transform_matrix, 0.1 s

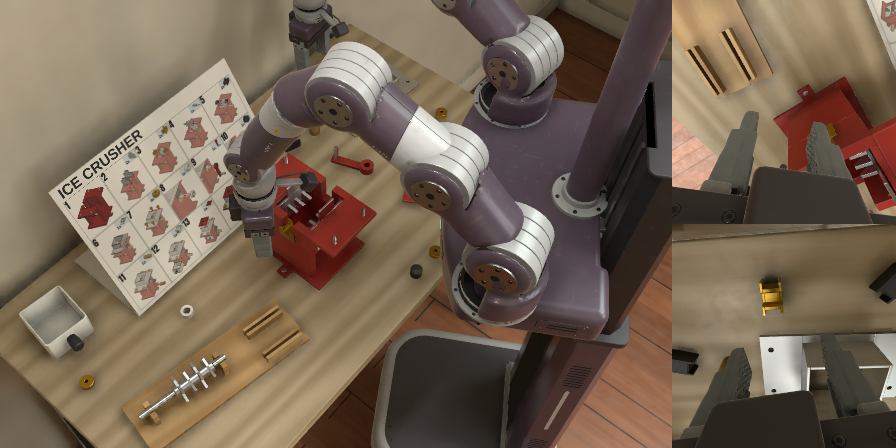R 470 -443 111, -2 1 -100, -40 -92 0, 62. L 451 83 189, -1 0 -100, 26 -97 0, 44. Base. Camera 186 820 1364, 10 -55 -83, -98 -18 0
right matrix: 0.918 -0.397 -0.022 0.470 -0.397 -0.918 0.012 -0.443 -0.025 -0.003 -1.000 0.111; gripper: 0.062
left matrix: 0.966 0.260 -0.014 0.451 0.260 -0.966 0.001 0.083 -0.013 -0.005 -1.000 0.189; gripper: 0.044
base: 0.000 0.000 0.000

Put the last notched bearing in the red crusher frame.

right matrix: 0.876 -0.483 -0.012 0.487 -0.483 -0.876 0.008 -0.444 -0.015 -0.001 -1.000 0.081
left matrix: 0.754 0.657 -0.010 0.473 0.657 -0.754 0.007 0.126 -0.003 -0.012 -1.000 0.176
